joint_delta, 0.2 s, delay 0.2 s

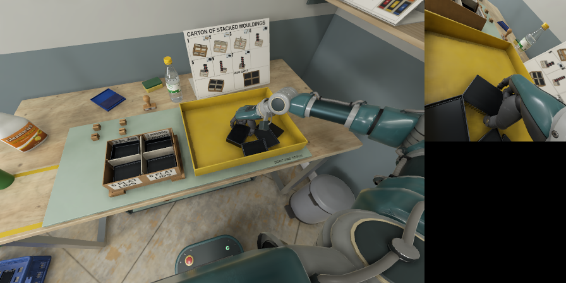R joints 68 73 -87 104 89 -38 -19, 505 -254 35, 0 -1 -100, 71 71 -1, 43, tips 15 8 125, 15 88 126, 6 45 63, -10 42 56, -22 42 51. Torso joints 648. Base. Camera 121 -24 578, 55 -14 -82, -26 -97 0

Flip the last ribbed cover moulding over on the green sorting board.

R523472520471514460500485t501512500i501487500m500500500r500500500l501499501 B500500500
